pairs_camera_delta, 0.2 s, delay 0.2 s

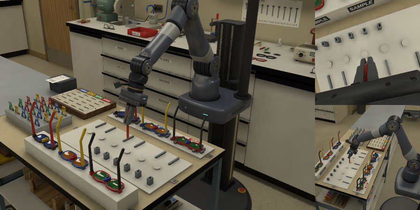R -118 63 1337, -25 96 13, -74 -27 62, 4. Base. Camera 730, 1 -91 -41

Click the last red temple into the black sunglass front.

position x=-28 y=-40 z=+96 rotation rx=+0.4 ry=+0.1 rz=-0.3 grip=-4
